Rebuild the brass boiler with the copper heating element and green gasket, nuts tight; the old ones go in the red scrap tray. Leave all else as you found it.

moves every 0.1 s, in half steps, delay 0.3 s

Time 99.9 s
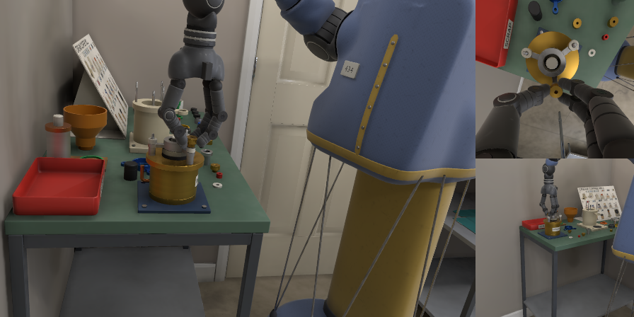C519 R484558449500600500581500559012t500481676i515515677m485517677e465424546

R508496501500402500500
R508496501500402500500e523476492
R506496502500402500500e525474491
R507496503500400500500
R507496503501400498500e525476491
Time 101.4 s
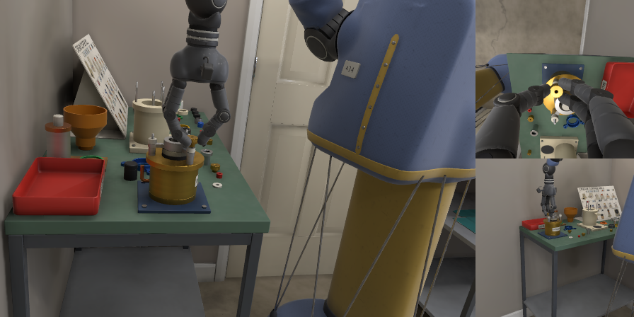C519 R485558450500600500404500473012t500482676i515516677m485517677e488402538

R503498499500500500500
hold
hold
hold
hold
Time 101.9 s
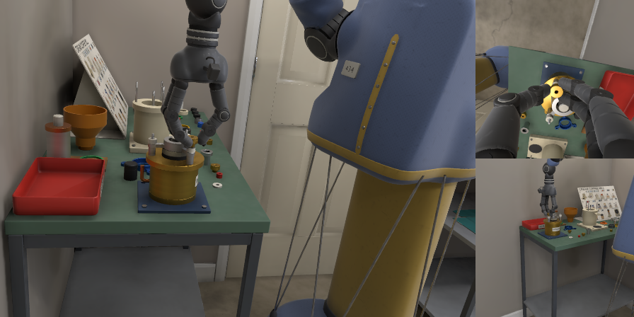C519 R485558450500600500406500465012t500482676i515516677m485518677e489402538

R502496501500504500500t500506498i500496499m500497499
R501496503500508500500t500500501i500499500m500499500
R501496503500516500500t500498500i500502500m500501500e475518509
R502496501502528501500t500498500i500503500m500503500e457532515
R502498501502558501500t500497499i500504500m500504500
R503498499500586500500t500495500i500506500m500505500
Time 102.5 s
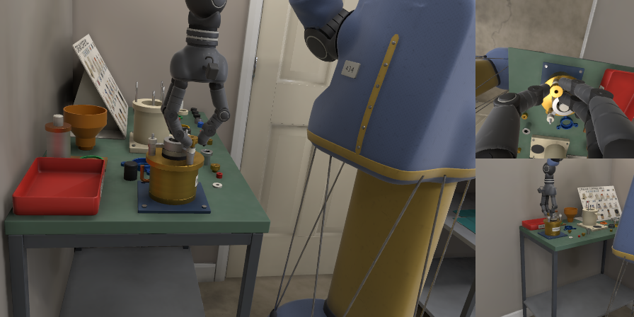C519 R485558450500600500405500469014t500481677i515516678m485518678e488402539

R503498497499596502500t500495500i500507500
R503498497501598503500i500505500e470528505
R503498497502600501500i500502500
R503498497500600500500e469530507
R503500499500598500500
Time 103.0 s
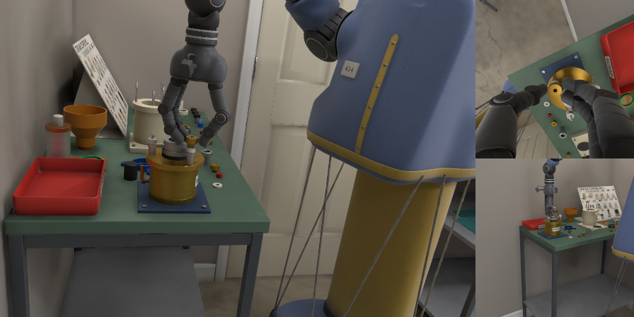C519 R485558450500600500406500535027t500475677i515524678m485523678e478410543

R503498499502600501500
R501498498502598501500e474530505
R501498498499598502500
R503498499501598503500e476528505
R502498501502598501500
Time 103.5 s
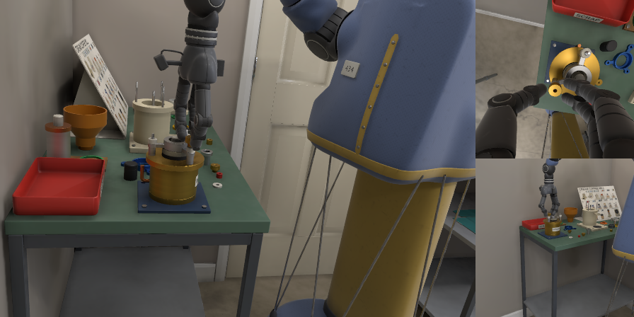C519 R485558449501600500473500596028t500474677i515525678m485524678e470417545

R503498499500600500500e476528505
R502498501500598500500
R503498499502598501500
R502498501502600501500e480530502
R502498501501600503500
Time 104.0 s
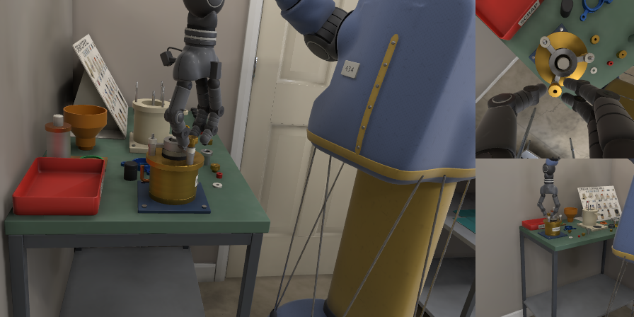C519 R484558449500600500560500580028t500474677i515525678m485524678e464424547

R502498501501600503500e481528505
R504498500500594500500
R502498501500592500500e490516504
R504498502500590500500e497504501
R504498500502594501500
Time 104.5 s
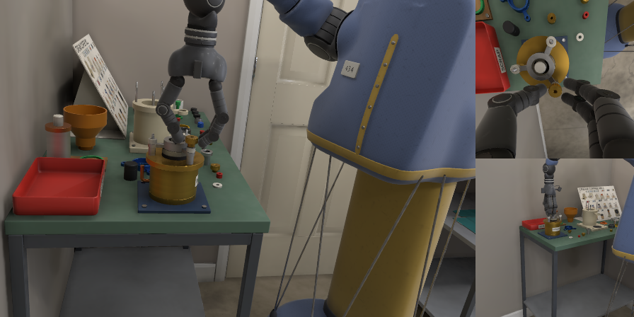C519 R484558450500600500600500499028t500474677i515525678m485524678e459432548

R504498500502596501500e484526502
R504500502500596500500
R504496502500596500500e485524505
R504498500502596501500
R505498498501596503500
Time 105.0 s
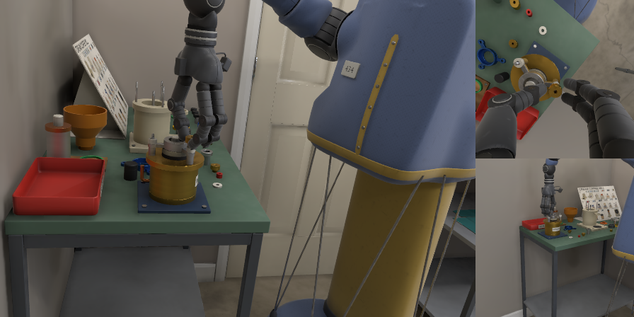C519 R484558450500600500563500423028t500474677i515525678m485524678e456436549

R505500498499590502500e487524501
R504498500500558500500
R504496502500522500500
hold
hold
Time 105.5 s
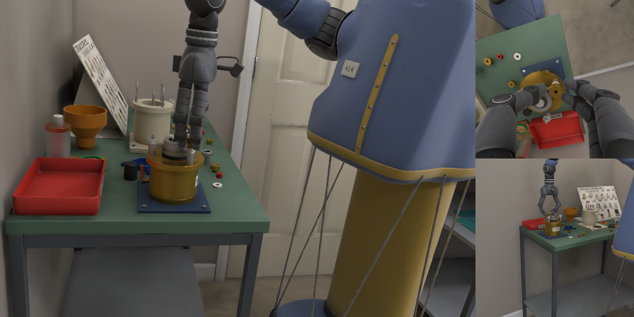C519 R484558450500600500484500401028t500474677i515525678m485524678e453442549

R503498499500498500500t500503500i500497500m500498500e505494498
R503498499500496500500t500505500i500495500m500496500e510486497
R503498499500494500500t500505500e507488499
R503498499500490500500t500505500i500495500m500496500
R503498499500478500500t500505500i500495500m500496500
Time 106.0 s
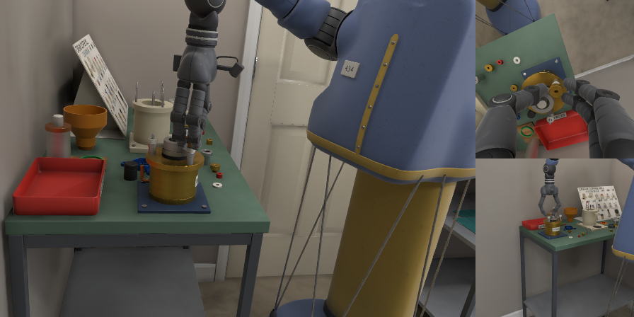C519 R484558450500600500481500402026t500475677i515524678m485523678e453441549

R503498499500464500500t500500499i500495500m500500501
R501498498500438500500t500499499i500495500m500502500
R501498498500416500500t500504499i500499500m500498500e512482498
R501496498500404500500t500509498i500496498m500495498
R502496501500402500500t500513496i500493497m500491497e513476499
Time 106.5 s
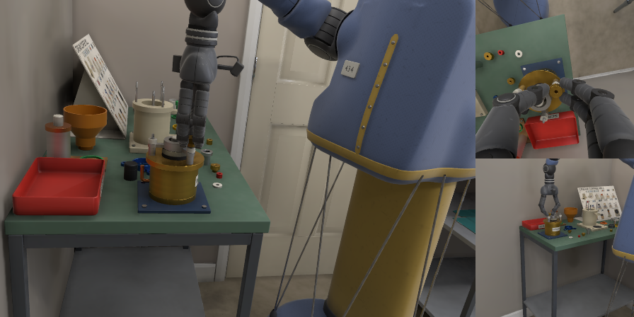C519 R484558450500600500503500400017t500479677i515517678m485520678e455439549

R501496498498402499500t500513495i500493497m500492497
R502496496498400499500i500493497e514478497
R503496497500402500500
R503496497500402500500e518476492
R504496495500402500500m500492498
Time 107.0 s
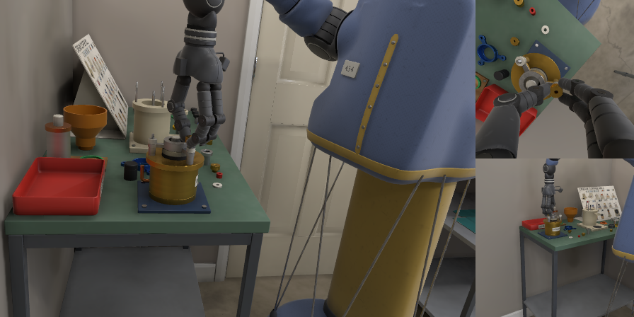C519 R484558450500600500579500439013t500482676i515515677m485518677e458433549

R505496498500402500500e519476495
R506496496498402499500
R506496496498402499500e518476494
R507496499500402500500
R507496499500402500500e522476489
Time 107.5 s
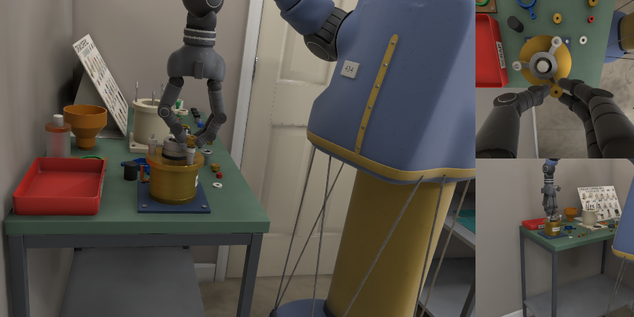C519 R484558450500600500596500527012t500482676i515515677m485517678e464425547

R507496499500402500500
R506496500500402500500e525476493
R508496501500400500500
R508496501500400500500e525476491
R508496501501400498500e525474491
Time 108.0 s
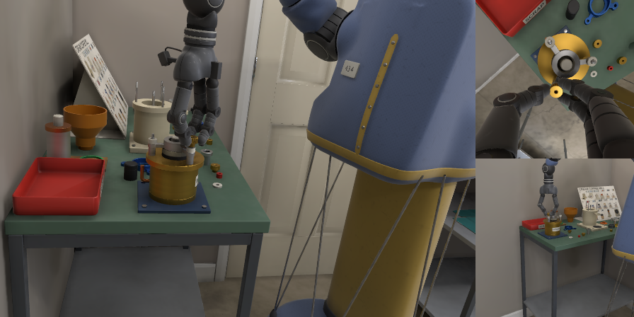C519 R484558449500600500538500593012t500481676i515515677m485517678e470418545

R507496503501400498500e526474489
R507496503500398500500e525476491
R507496505498396499500e528476490
R505496504501398498500e529476488
R505496504501398498500
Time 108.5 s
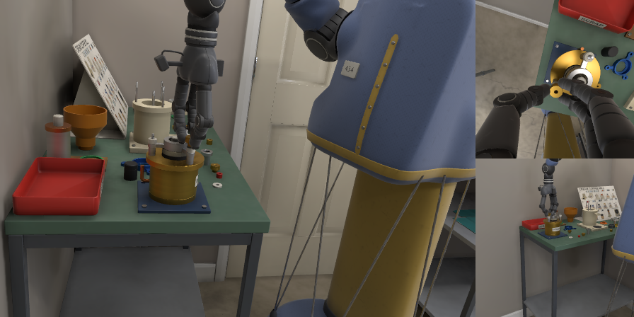C519 R484558449500600500448500585012t500482676i515515677m485517678e477411542

R505496504500398500500e531478489
R502496505500398500500
R502496505500400500500e534478486
R503496503500432500500
R501496503500472500500
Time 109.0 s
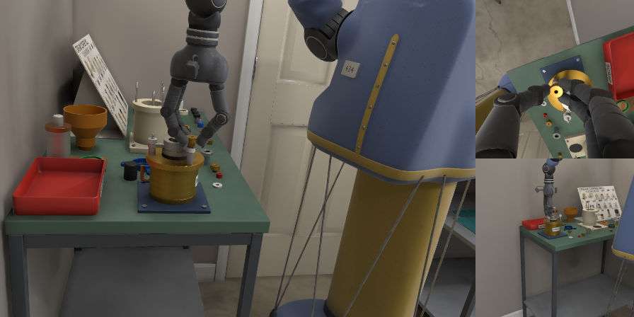C519 R485558449500600500400500506012t500482676i515515677m485517678e486404539

hold
R501496503
R503498499500500500500
hold
hold
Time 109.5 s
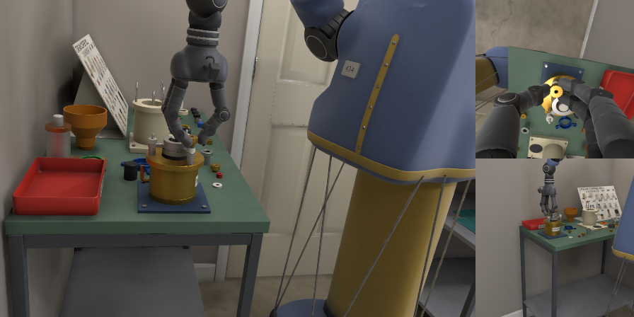C519 R485558450500600500406500466012t500482676i515515677m485517678e491400537

hold
R503498499
hold
Ri500494499m500492497
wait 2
R502496501500502500500t500507498i500497499m500496498e486510503
R501496503500506500500t500501500i500500499m500499500e475516509
R501496503500516500500t500499500i500501500m500501500e464524513
R502496501502528501500t500498500i500503500m500502500
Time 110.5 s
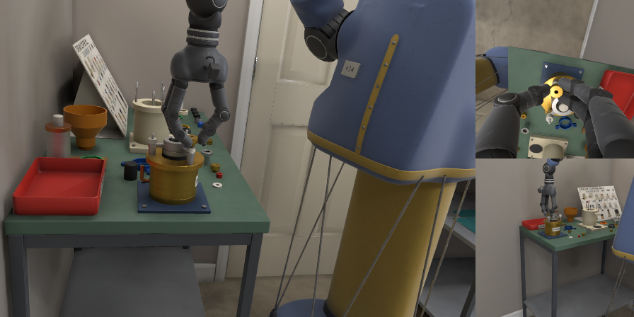C519 R485558449500600500406500466012t500482676i515515678m485517678e491400537

R503498499502556501500t500497499i500504500m500504500
R505498498500584500500t500495499i500507500m500506500
R505498498500598500500t500494500i500507500
R503498499500600500500t500497500
R501498498501598503500i500502500e472528506
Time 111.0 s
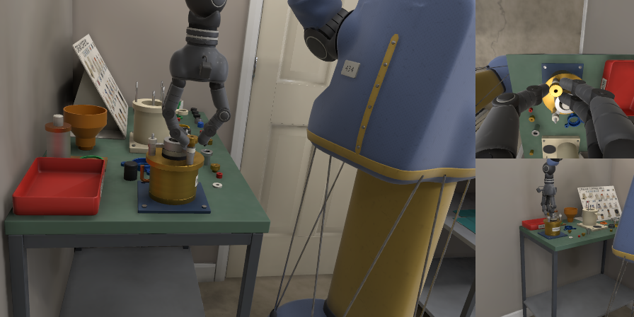C519 R485558450500600500400500491018t500478677i515518678m485519678e485405540

R503498497502600501500
R503498497502598501500e472528506
R501498498500600500500
R501498498499600502500e472530506
R502498501501600503500
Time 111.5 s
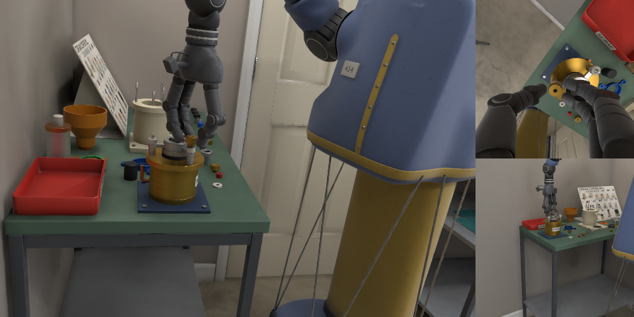C519 R485558449500600500432500573028t500474676i515525678m485524678e475412543

R503498499502598501500e475530503
R503498499500598500500
R502498501500600500500e476530505
R502498501502598501500
R502498501502600501500
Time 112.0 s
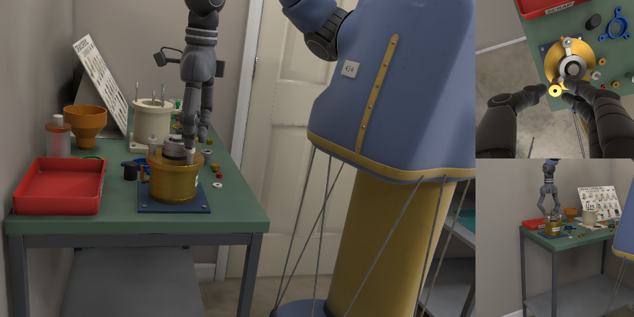C519 R484558449500600500518500598028t500474676i515525678m485524678e468420546

R503500499501600503500e477532504
R500498500499600502500
R502498501500598500500e481528505
R504498502502600501500
R504498500502598501500e483528499
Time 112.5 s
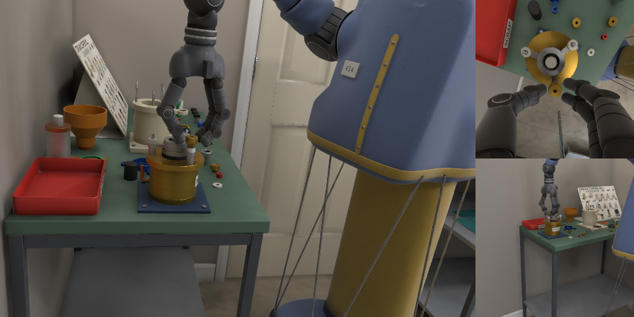C519 R484558450500600500590500544028t500474676i515525678m485524678e462427547

R504498500500598500500e486522503
R504498502500592500500e494508504
R504498502502590501500
R504498502502590501500e487522501
R504498500500592500500
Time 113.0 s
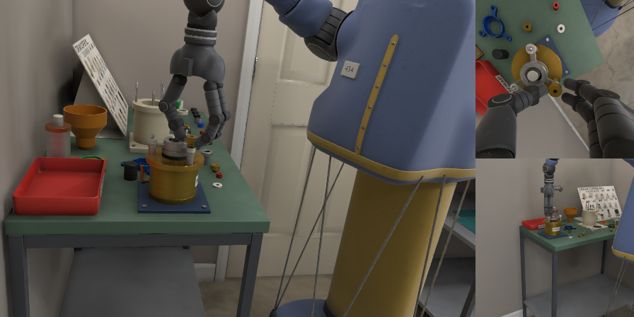C519 R484558450500600500589500455028t500474676i515525678m485524678e458433549

R504498500499594502500e486524503
R504498500502596501500
R505498498500590500500e487524499
R504498500500560500500
hold
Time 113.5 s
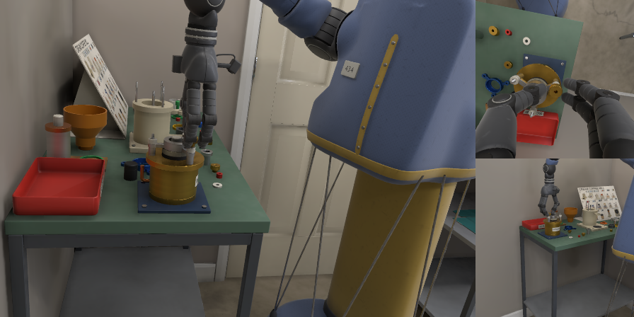C519 R484558450500600500533500405028t500474676i515525678m485524678e455438549

R503498499500504500500
R503498499
hold
Rt500502500i500497500m500497500
R503498499499498502500t500504500i500495500m500495500
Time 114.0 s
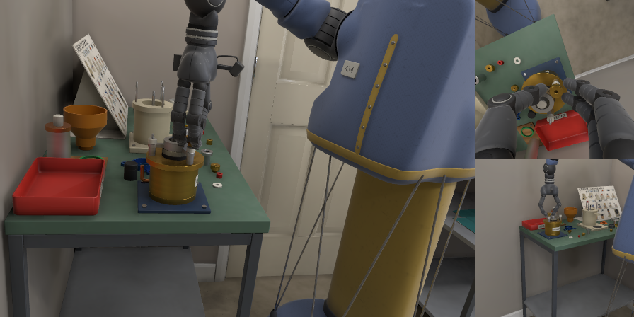C519 R485558450500600500480500402028t500474676i515525678m485524678e453441549

R503498499499496502500
R503498499502494501500t500504500i500495500m500495500
R503498499502490501500t500504500i500495500m500495500
R503498499500480500500t500504500i500495500m500499500
R502498501500466500500t500499500i500495500m500501500
R502498501500440500500t500502499i500499499m500497499e506488502
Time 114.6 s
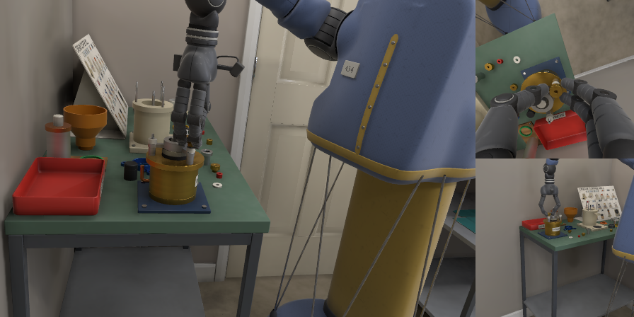C519 R484558450500600500482500402020t500478676i515520678m485520678e454440549

R503498499500416500500t500506498i500496498m500493498
R503496499500406500500t500510497i500494497m500491497e511480500
R501496498500404500500t500510497i500494498
R503496499500402500500t500511496i500493498m500492497e513478499
R503496499500400500500i500494498m500492497e516474498
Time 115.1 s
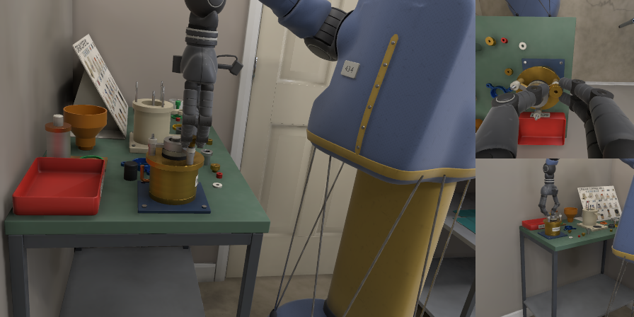C519 R484558450500600500527500404015t500479676i515516678m485518678e455438549

R503496497501402498500t500510496
R503496497501402498500e514478497
R503496497498402499500
R505496498498400499500e517476496
R505496498500402500500
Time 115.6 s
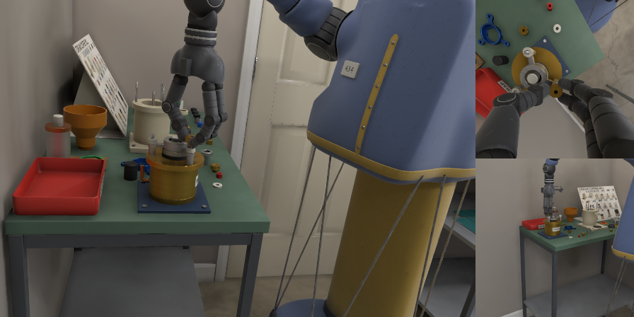C519 R484558450500600501593500462012t500481676i515515677m485516678e459431548

R505496498500402500500e521476491
R505496498500402500500
R507496499498402499500e520476493
R507496499498402499500
R507496499500402500500
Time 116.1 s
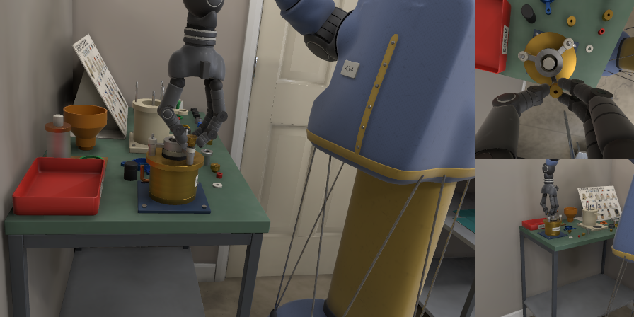C519 R484558449500600500586500550012t500481676i515515677m485516678e465424547

R506496500500402500500e523478490
R506496500501402498500
R506496500501402498500e525476491
R506496500500402500500
R507496503500402500500
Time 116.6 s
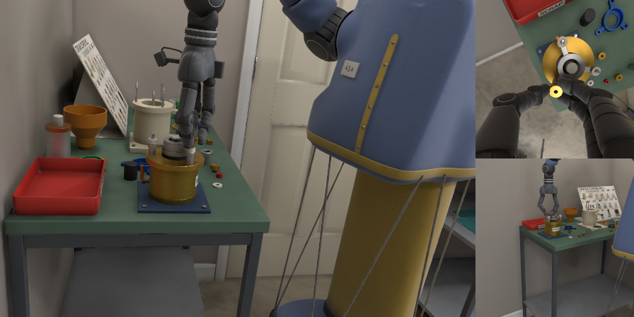C519 R484558449500600500513500599012t500481676i515515677m485516678e471417545

R507496503500400500500e525476491
R506496502499398497500e530474491
R505496504501398498500
R505496504500398500500
R505496504500398500500e529478488
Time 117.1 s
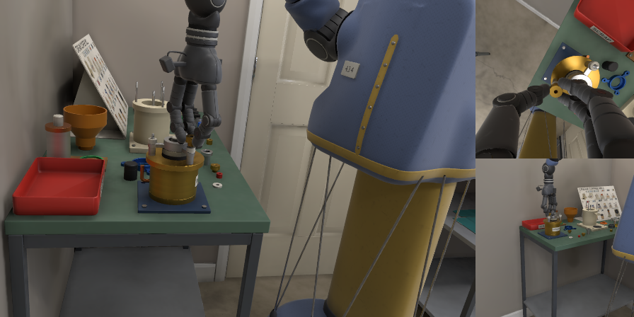C519 R485558449500600500428499570012t500481676i515515677m485516678e479409542

R502496505500398500500
R503494503500424500500e524482488
R502492501501466498500
R502492501
R502496501500500500500
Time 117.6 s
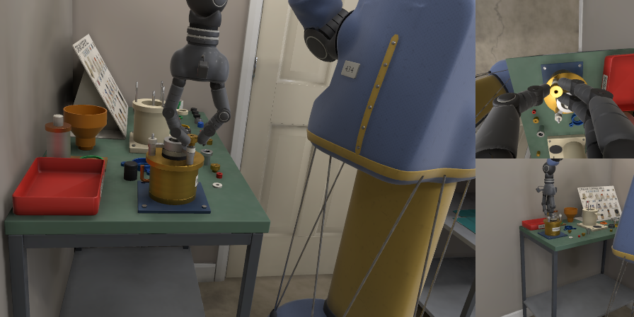C519 R485558450500600500402500481012t500481676i515515677m485516678e488402539

hold
hold
R502482501
R503468503
R509468521500510500500e488498534
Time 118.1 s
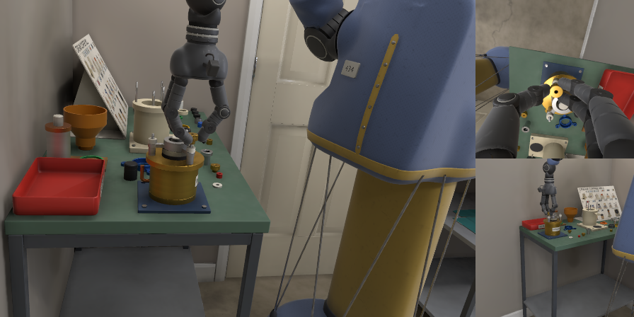C519 R485557450500600500406500467012t500481676i515515677m485517678e490401539

R515478543500518500500e465510553
R521490571500522500500e445522575
R524502590502520501500e439528585
R527518598502518501500e448528578
R529530594502518501500e440544573
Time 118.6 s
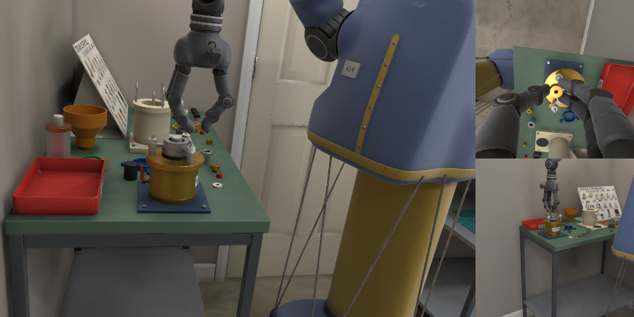C519 R486551454500600500404500473012t500481676i515515677m485517678e488399547

R527546580501516498500e435556558
R522566574501516498500e423578544
R517580559502514501500e430582519
R512592544502514501500e445574492
R512596524502512501500e456566471
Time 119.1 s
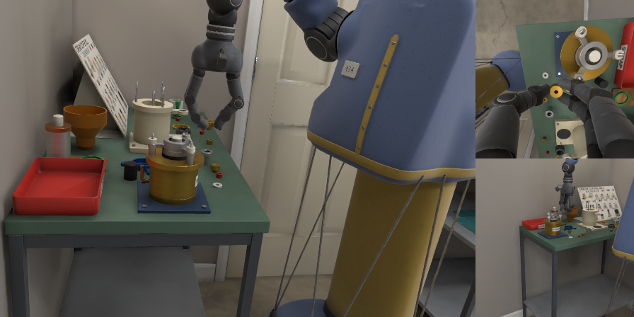C519 R492558479500600499400500490012t500481676i515515677m485517678e472409568

R510594513502508501500e457570463
R507578505500504500500e453578477
R504558502e453580494
R501538503e468560500
R502524501
